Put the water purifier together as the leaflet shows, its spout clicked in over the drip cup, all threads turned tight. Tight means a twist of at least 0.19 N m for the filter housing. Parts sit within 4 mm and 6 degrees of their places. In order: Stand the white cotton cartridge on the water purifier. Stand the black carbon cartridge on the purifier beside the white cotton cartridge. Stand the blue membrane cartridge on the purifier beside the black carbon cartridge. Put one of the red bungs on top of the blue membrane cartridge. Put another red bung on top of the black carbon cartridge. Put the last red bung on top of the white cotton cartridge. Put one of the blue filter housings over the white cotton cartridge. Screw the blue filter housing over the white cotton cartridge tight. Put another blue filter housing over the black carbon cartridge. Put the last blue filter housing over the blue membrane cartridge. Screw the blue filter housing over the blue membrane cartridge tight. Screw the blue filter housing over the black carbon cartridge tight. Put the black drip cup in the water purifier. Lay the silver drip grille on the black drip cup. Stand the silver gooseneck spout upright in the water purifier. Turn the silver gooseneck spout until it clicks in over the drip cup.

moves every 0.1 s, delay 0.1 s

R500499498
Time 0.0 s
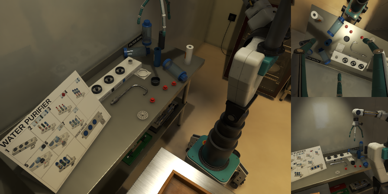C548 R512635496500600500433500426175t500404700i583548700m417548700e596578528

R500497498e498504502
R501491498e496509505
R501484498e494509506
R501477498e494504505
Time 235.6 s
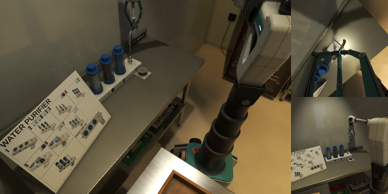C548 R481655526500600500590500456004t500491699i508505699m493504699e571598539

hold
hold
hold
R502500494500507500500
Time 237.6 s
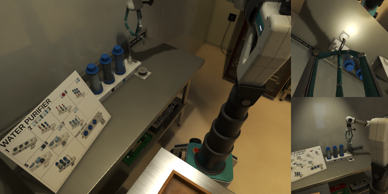C548 R484654505500600500449500414005t500491700i508504700m492505699e567603537

hold
hold
hold
Rm500498500
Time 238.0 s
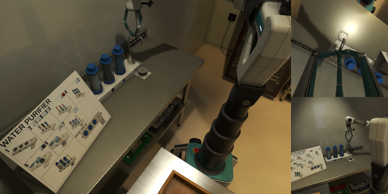C548 R483654504500600500442500419005t500491700i508504700m492504699e566603536

Rt500500499
hold
hold
Rt500500501
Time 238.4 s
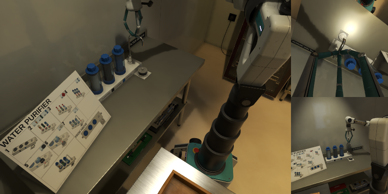C548 R483654504500600500442500419005t500491699i508504700m492504700e566603536

hold
Rt500501501
Rt500509498i493496496m510495495
Rt500514496i490495495m515492493
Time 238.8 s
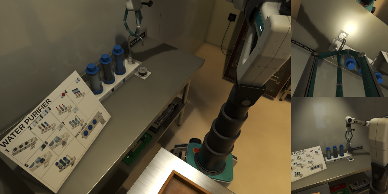C548 R483654504500600500442500419005t500491699i508504700m492505700e566603536

Rt500515496i488492494m516490493
Rt500516495i486488493m514488493
Rt500517493i487486492m512485492
Rt500518492i488485492m511483492
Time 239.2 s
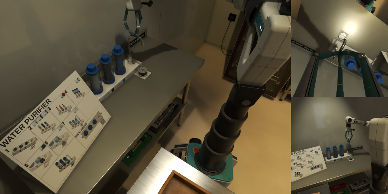C548 R483654504500600500442500419001t500494700i505506699m496506698e566603536

hold
Rt500506498
Rt500505499
Ri490489494
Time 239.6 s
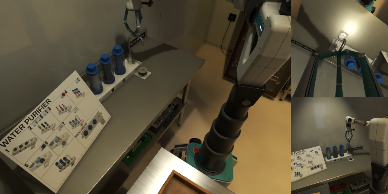C548 R483654504500600500442500419000t500492699i504502697m496499696e566603536

Rt500507498
hold
hold
R500505500
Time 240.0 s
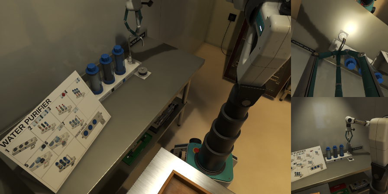C548 R483654504500600500442500419000t500491700i504500697m496497696e566603536

R500510501
R500514501
R499518502t500514496
R498522503t500517494e504504501
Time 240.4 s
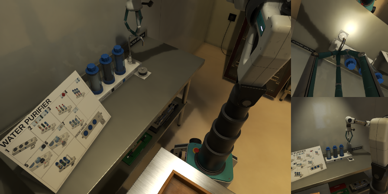C548 R483655505499600500442500419000t500490700i505500696m497497695e566603536

R497524504t500518493
R497524504t500518493i494495498m507494497
R497524504
Rt500515495
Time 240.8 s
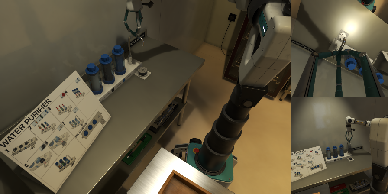C548 R483655505499600501442500419000t500492699i505502694m497499694e566603536

hold
hold
R497518502
R498513501
